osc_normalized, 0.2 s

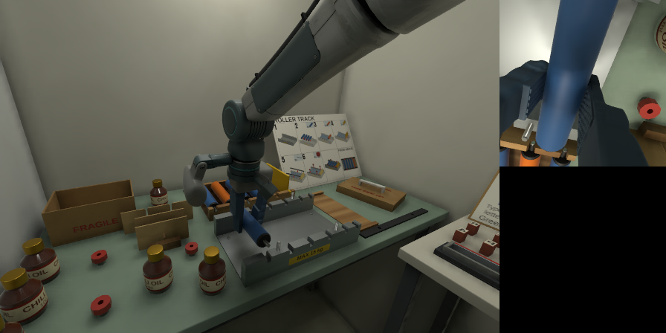R 512 24 69, 12 -1 -99, 4 100 0, 32. Base. Camera 117 223 377, 82 -46 -34, -48 -88 3

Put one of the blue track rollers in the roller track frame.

[0.005, -0.006, -0.071, 0.002, -0.006, 0.000, 0.46, 0.000, 0.000, 0.000]
